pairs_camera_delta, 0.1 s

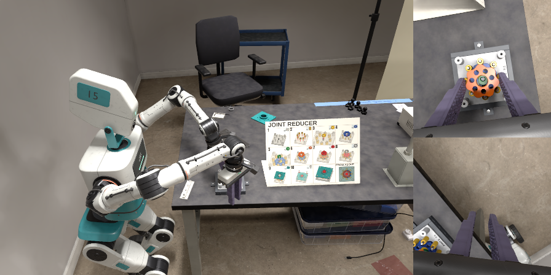R 109 241 1158, 6 81 58, -71 44 -55, 25. L 99 156 1351, 35 77 54, -2 58 -82, 62. Base. Camera 990, -6 -82 -57

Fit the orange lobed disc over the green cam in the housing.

R: position x=+0 y=+0 z=+0 rotation rx=+0.0 ry=-0.1 rz=+0.0 | L: position x=+0 y=+3 z=+2 grip=-10 | base forward=+0 left=+0 turn_left=+0.0
